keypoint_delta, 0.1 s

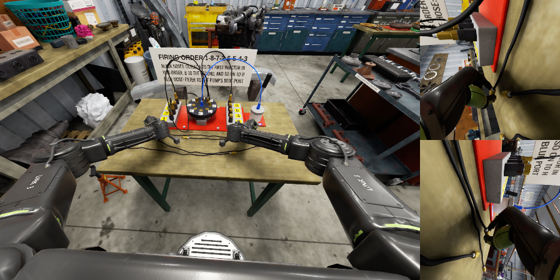R 239 543 498, 76 64 3, -2 -3 100, 2, tips 14 35 124, 16 58 126, 6 45 63, -10 41 56, -22 41 51. L -333 542 524, -76 64 8, -7 3 -100, 1, tips 14 -36 124, 16 -59 125, 7 -45 63, -10 -42 56, -22 -41 51. Base. Head 3 49. Camera 571, 0 76 65, 100 0 0

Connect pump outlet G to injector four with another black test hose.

R498490478501499503501499494t502512496i502486495m500500500r499501499l500500500 L499491479501499505500499496t503486495i502514495m500500499r499499500l500500500 B500500500 E499500
